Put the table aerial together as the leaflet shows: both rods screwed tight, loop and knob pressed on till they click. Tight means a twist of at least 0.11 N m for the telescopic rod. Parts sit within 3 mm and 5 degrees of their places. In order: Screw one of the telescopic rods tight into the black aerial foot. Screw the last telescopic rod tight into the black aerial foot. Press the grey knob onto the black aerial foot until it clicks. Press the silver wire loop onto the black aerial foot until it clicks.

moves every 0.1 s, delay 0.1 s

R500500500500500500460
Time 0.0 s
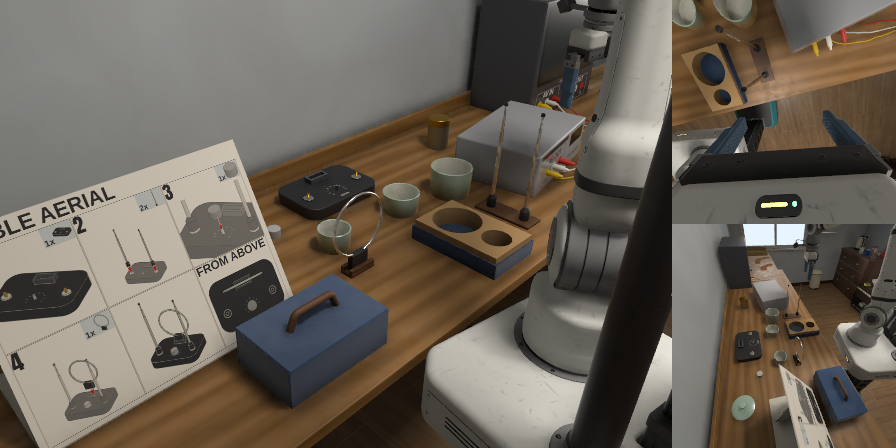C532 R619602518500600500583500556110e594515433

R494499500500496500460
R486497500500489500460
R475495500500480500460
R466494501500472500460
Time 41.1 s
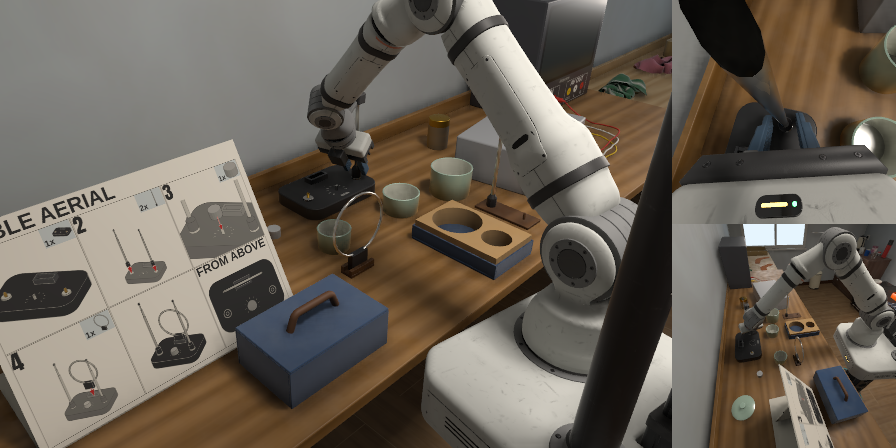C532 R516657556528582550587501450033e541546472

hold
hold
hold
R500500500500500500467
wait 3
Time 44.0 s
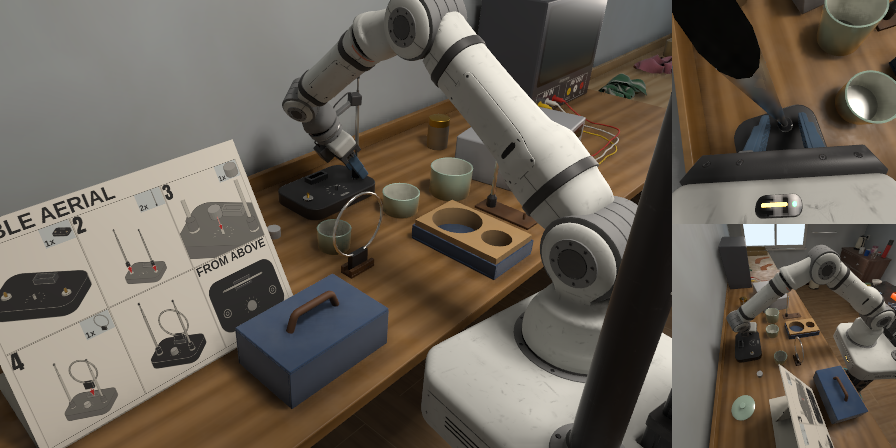C532 R517657556549582529550501413041e536556478

R497493498
R492482494
R487469491499500501500
R484460490497500504500
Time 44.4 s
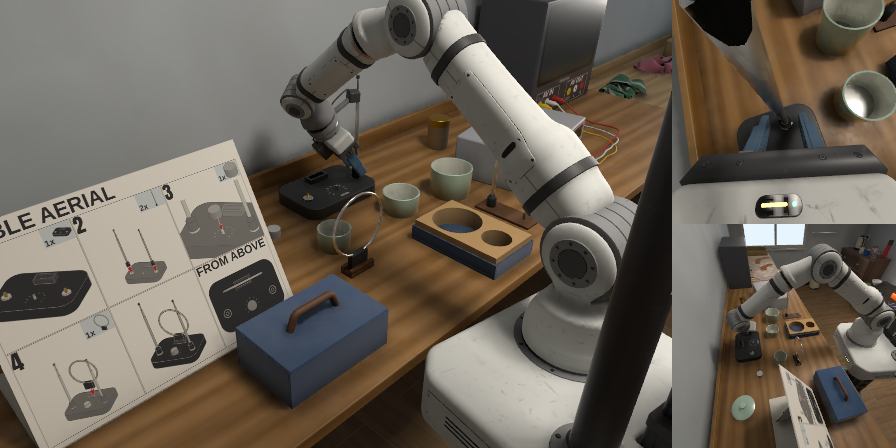C532 R514652554549582529550501413041e536553475

R488455492494500510500
R494455493491499516500
R500456494488494519500
R503457493486487520500
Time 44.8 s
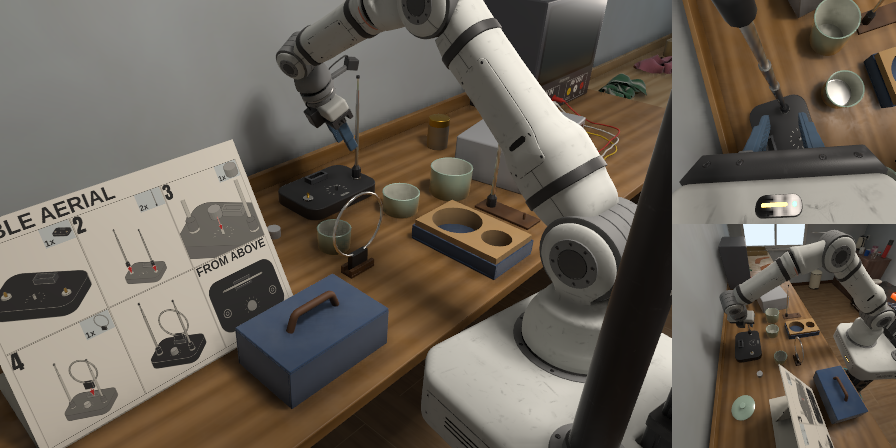C532 R510633551534592521551501414041e544542470

R507458491485483519500
R512459488484481518500
R522463483486478514500
R534467478492474507500
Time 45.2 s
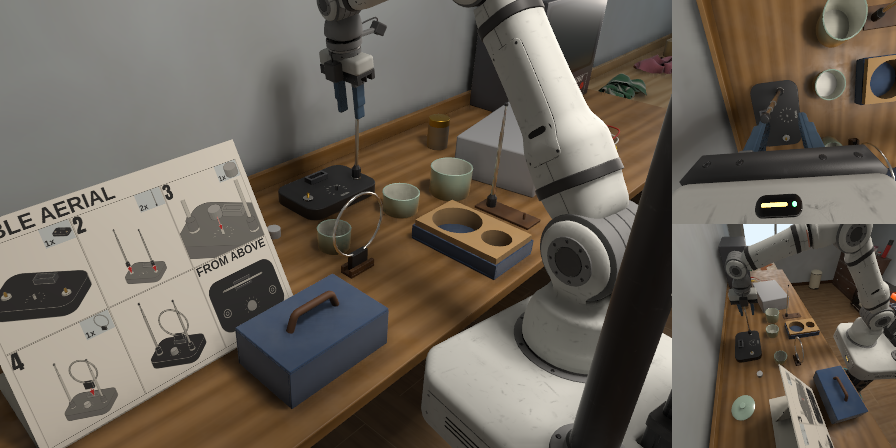C532 R514615547505600505571500430041e558532465

R545474474497472502500
R552482472499472500500
R556489476499472500500
R558491481499472499500
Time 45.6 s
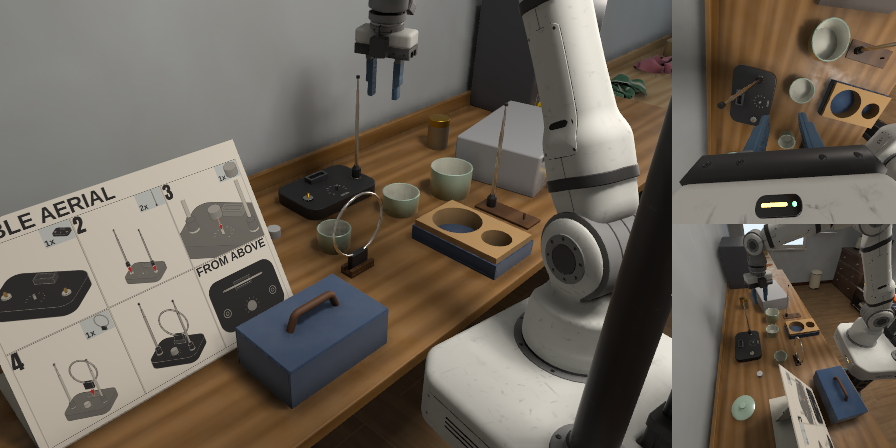C532 R536605535499600501595501469041e571522452

R560491486500472499500
R562491491500472499500
R563492496500472498500
R562493501500472498500
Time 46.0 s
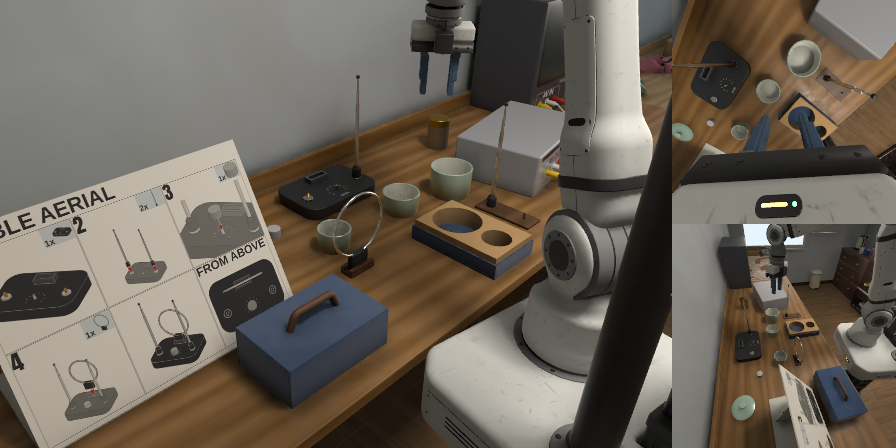C532 R558602531499600501600501505041e581517443

R560495504499478499500
R556499504499488499500
R544506504
R525512503
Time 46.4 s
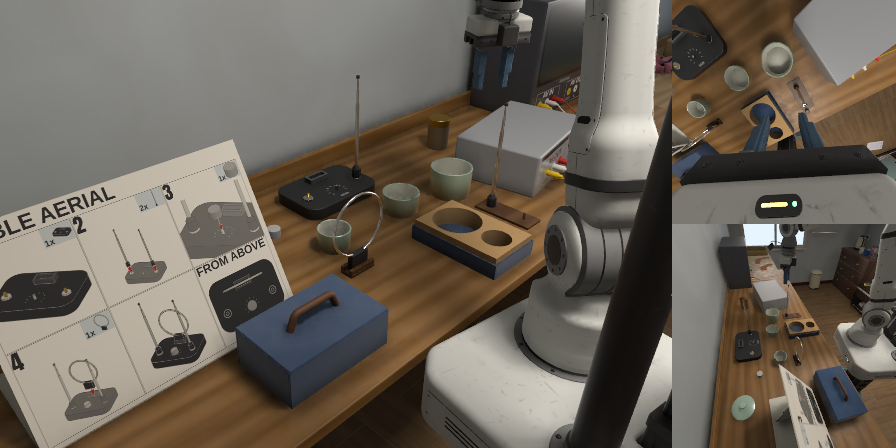C532 R582600532499600500595501531041e587517442

R511512502
R504507501
hold
hold
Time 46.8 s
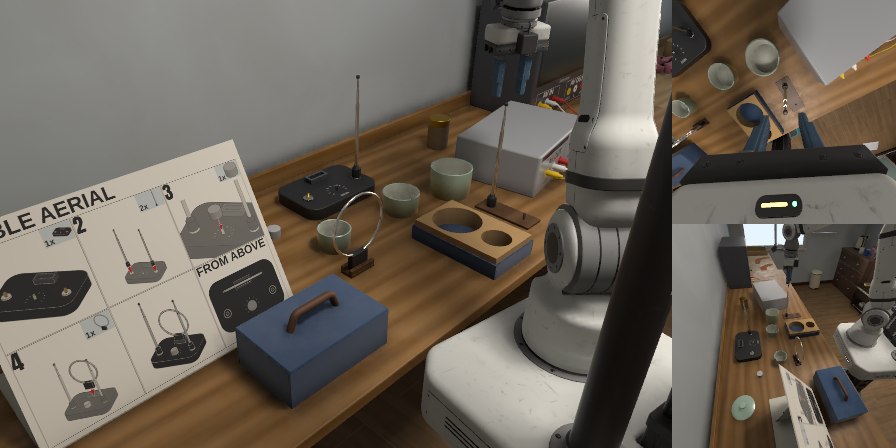C532 R587604533500600500595500530041e587517444

hold
hold
R500515501
R501532502
R501545502
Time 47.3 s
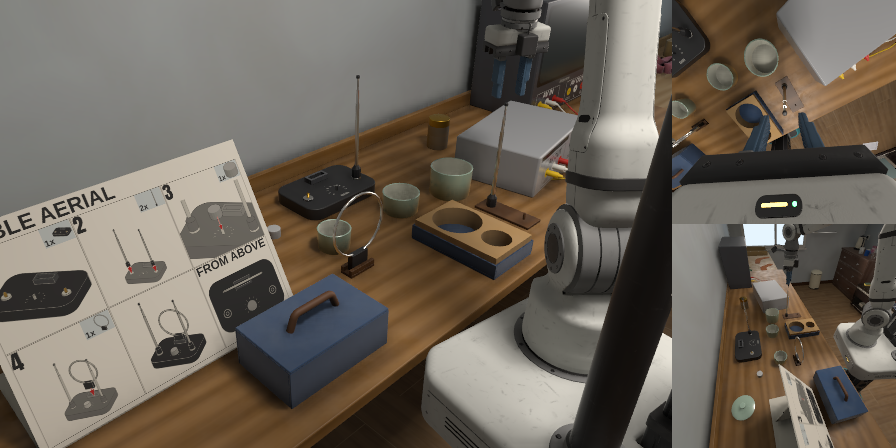C532 R587608533500600500595500530041e587518446

R501548501
R500540500
R500527500
R500514500
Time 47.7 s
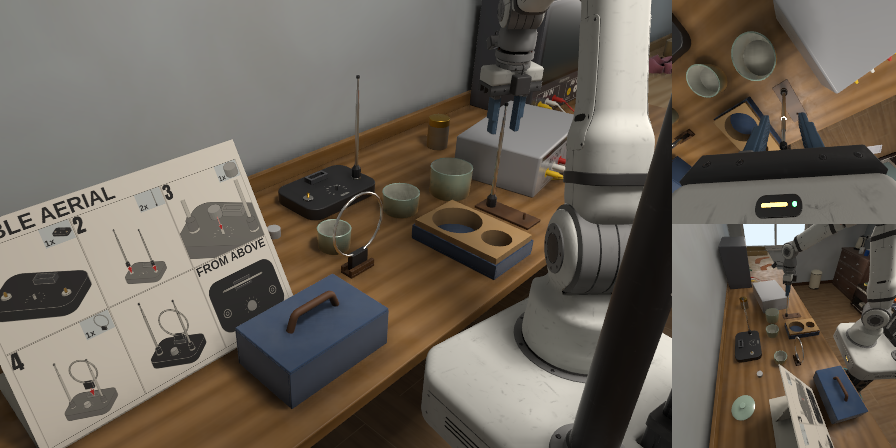C532 R587626533500600499595500530041e587521453

hold
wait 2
R500500500500500500460
hold
hold
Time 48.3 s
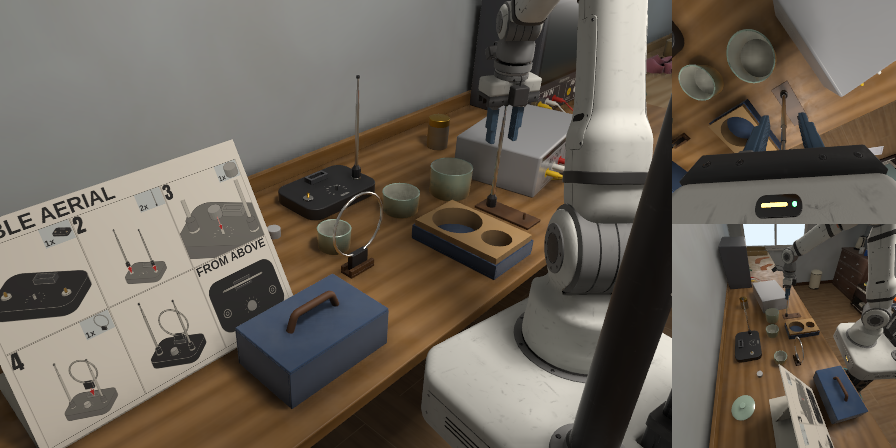C532 R587628533500600500595500530041e587521454

hold
hold
hold
hold
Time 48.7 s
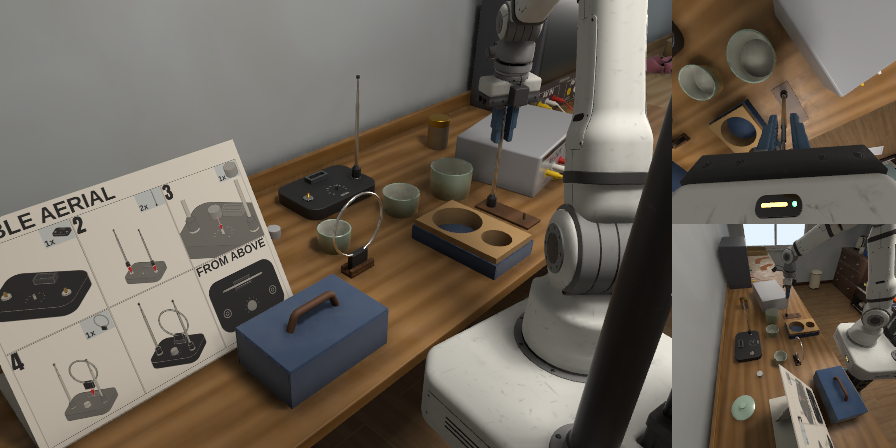C532 R587628533500600500595500530008e587521454

hold
hold
hold
R500486499500498500500
R498473499500493500500
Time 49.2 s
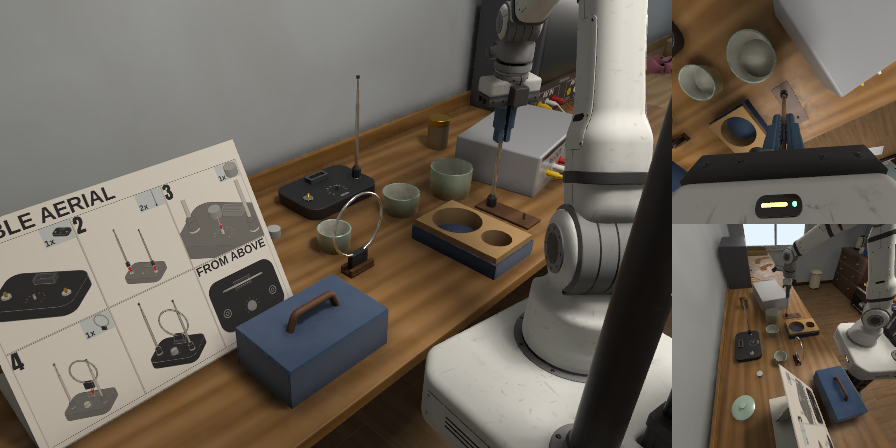C532 R587625533500600500595500533007e587521453

R489465496500479499500
R477465493500465499500
R465472490500458500500
R458482487500456500500
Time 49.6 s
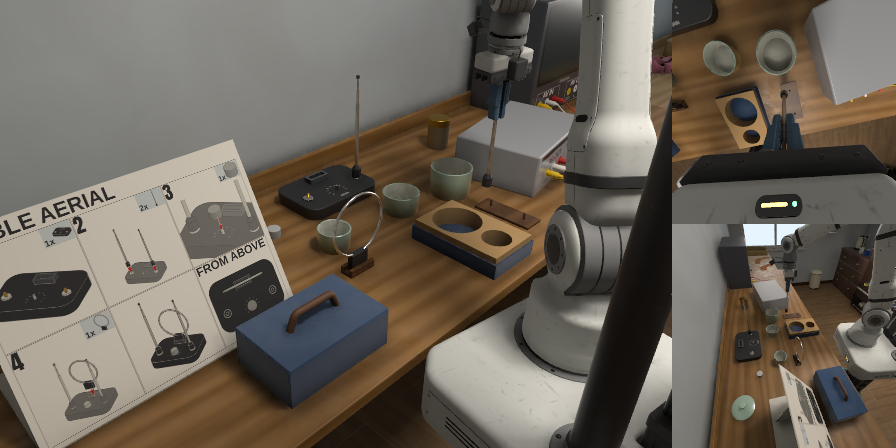C532 R576612530501600500566499575007e585518445

R454491486500456500500
R452496487500456500500
R451498488499456500500
R451499489499456500500
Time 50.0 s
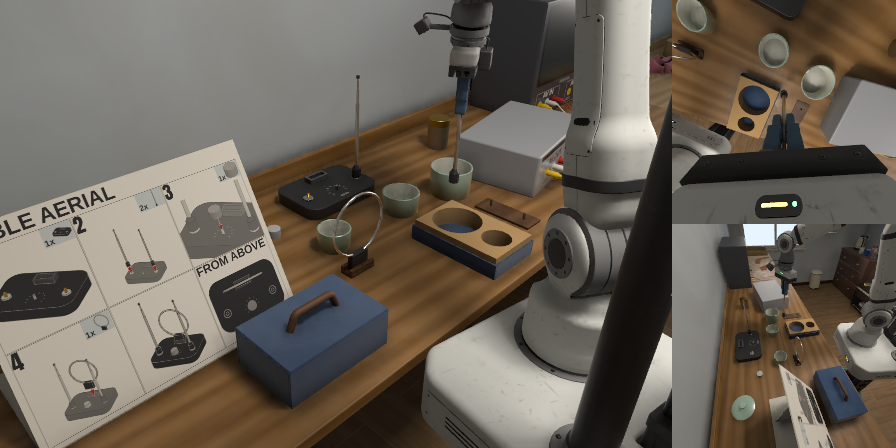C532 R556610524501600500507500600007e580517441

R451500492500456500500
R450500494500456501500
R450500497500456501500
R450500500500456500500
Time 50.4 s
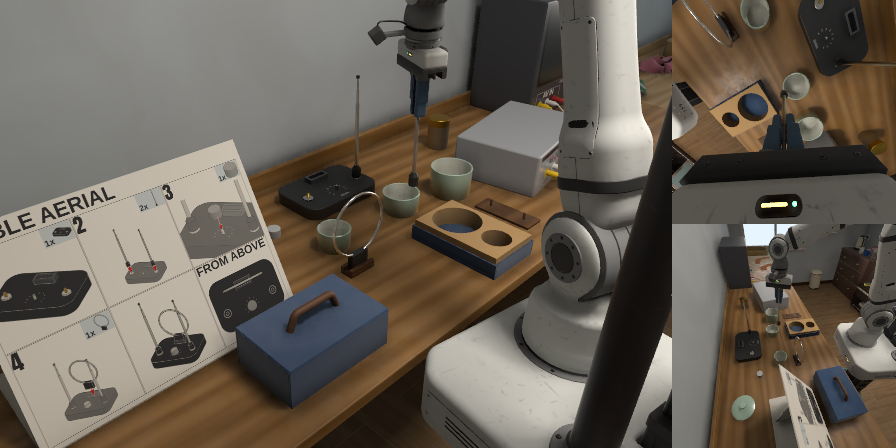C532 R537610522501600501452500588007e574518443

R450500503500456500500
R450500505500456500500
R451500507500456500500
R451500510500456501500
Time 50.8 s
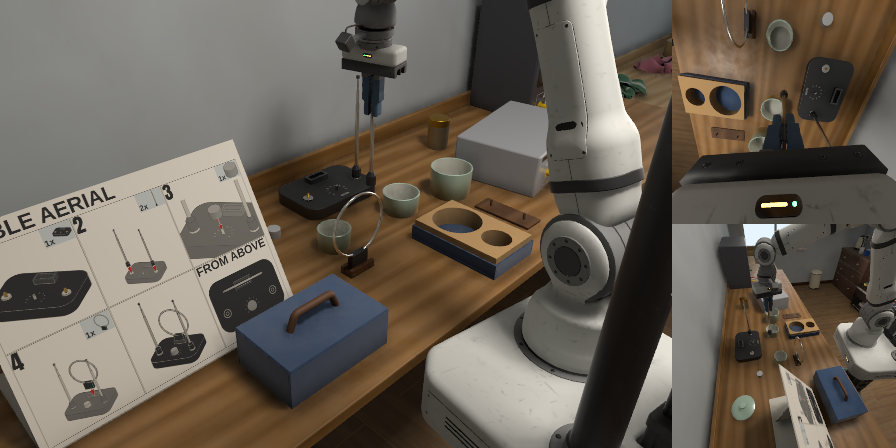C532 R516610524501600501408501540007e564522449

R451501511499456501500
R453503511500457500500
R457507509500460500500
R463510508500465501500
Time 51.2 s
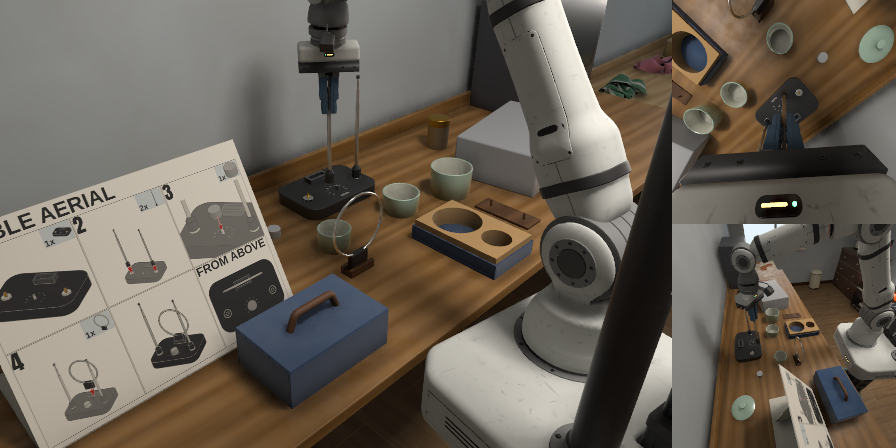C532 R496612528501600500402501478007e552530457

R477513505500476501500
R490514502500487501500
R498509500
R500503500501499500500
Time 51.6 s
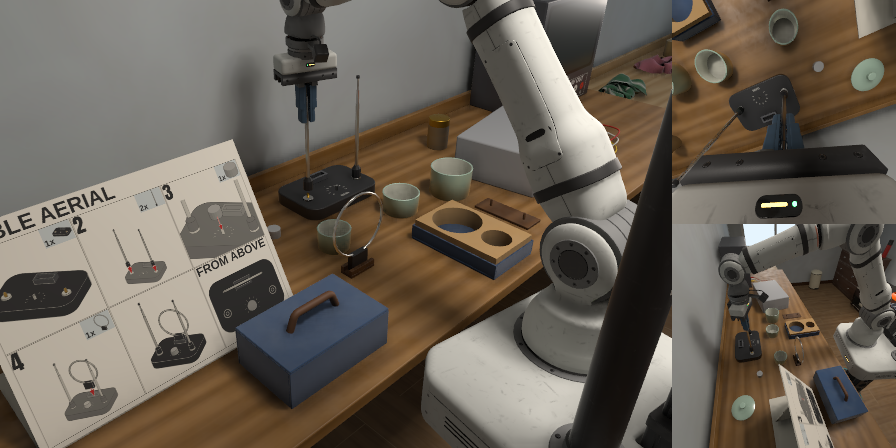C532 R489617530500600500410500456007e547534460

hold
R500499500500500500500
R501500500
R501500500
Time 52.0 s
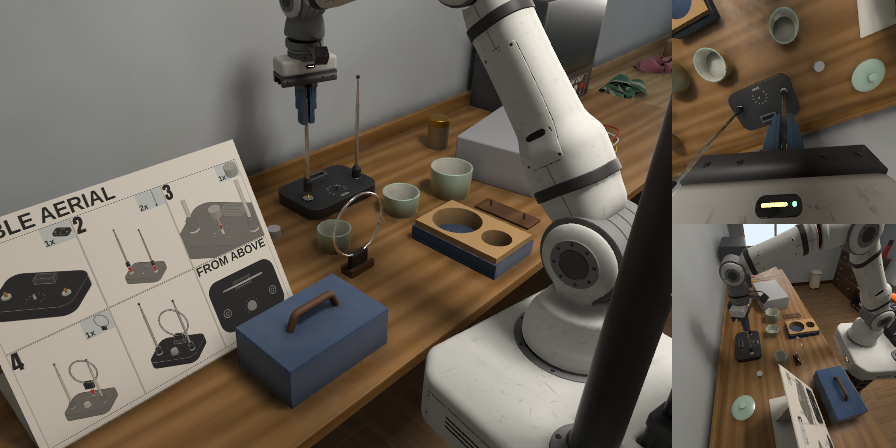C532 R489617530500600500410500456007e547534460

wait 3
R500500500
R499501500
hold
R500502500
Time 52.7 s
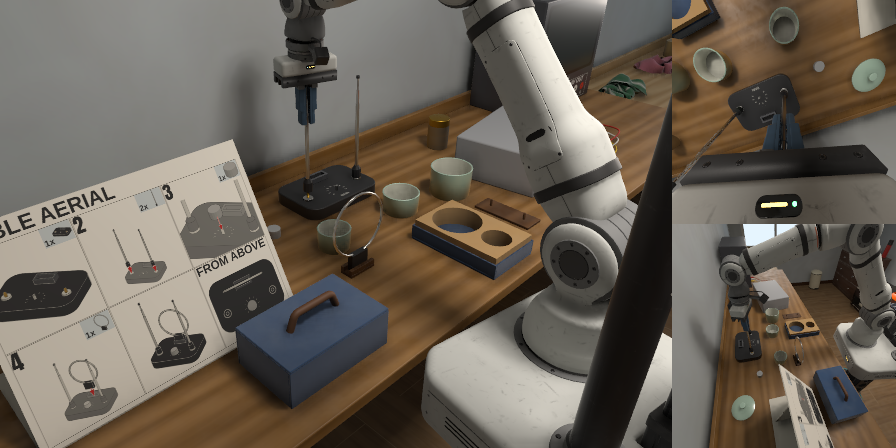C532 R489617530500600500410500456007e547534461

R500502500
R500503500
R500504500
R501505500
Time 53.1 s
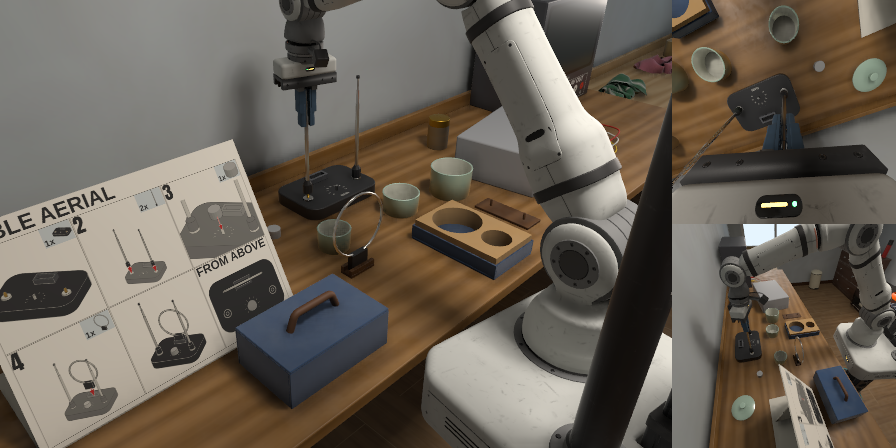C532 R489619530500600500410500456007e547535461

R501505500
R501505500
R500504500
hold
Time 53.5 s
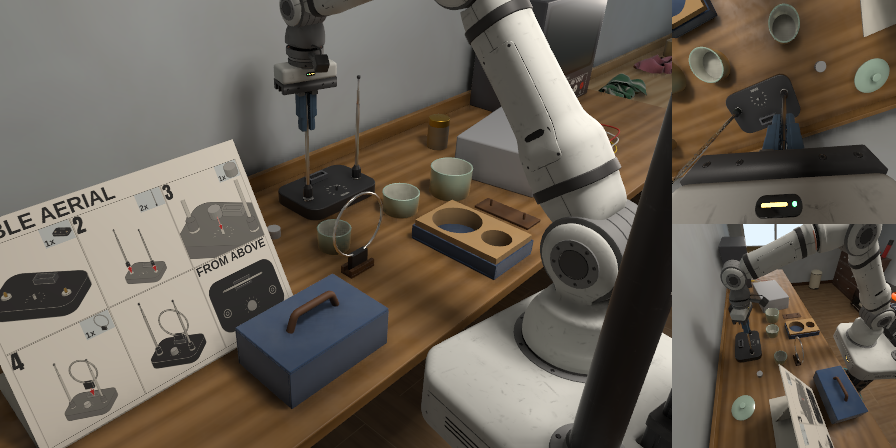C532 R489620530500600500410500456007e546535461

hold
R501502499
hold
hold
R500502500500523500500
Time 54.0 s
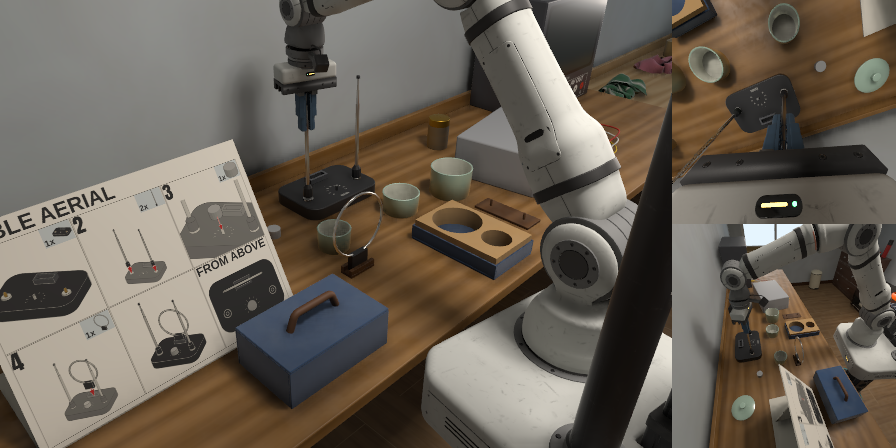C532 R489620530500600500410500456007e546535461

R500501500500547500500
R500501500500557500500
R500501500500557500500
R500501500500557500500
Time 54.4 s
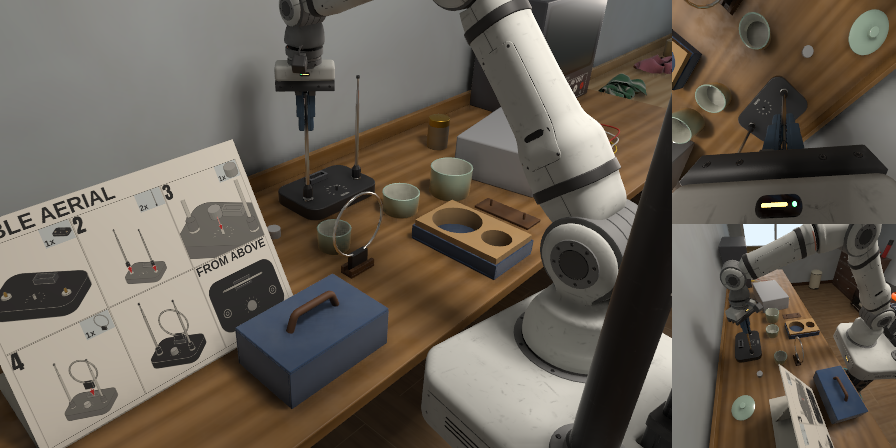C532 R489620530500600500402500518007e546535461

R500501500500557501500
R501501500500558501500
R501501500500558501500
R501501500499557501500
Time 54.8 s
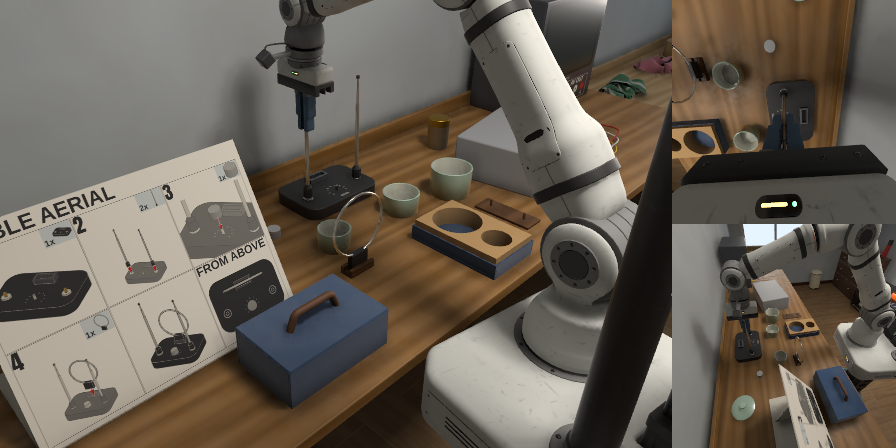C532 R489620530500600500448500585007e546535461

R501501500499557501500
R501501500500558501500
R501501500500558500500
R501501500500557500500
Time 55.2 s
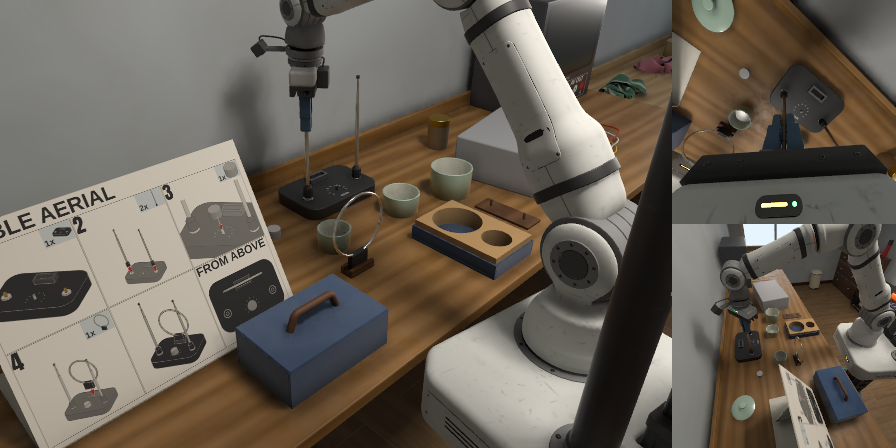C532 R489620530500600500529500596007e546535461

R501501500500557500500
R501501500500558500500
R501501500500558501500
R501501500500557501500
